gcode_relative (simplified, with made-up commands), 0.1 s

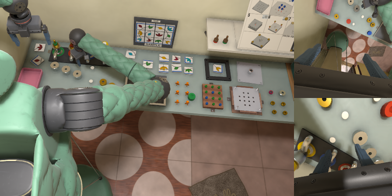R 661 -173 914, 1 0 -100, -60 80 -1, 60. L 443 -37 1347, 0 0 -100, 0 -100 0, 110. Camera -303 -366 2200, 47 -10 -88, -11 -99 6

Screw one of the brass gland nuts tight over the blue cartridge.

T1 G91 G1 X-14.4 Y-15.7 Z-7.3 A0.1 B-0.1 C3.5 S63.3
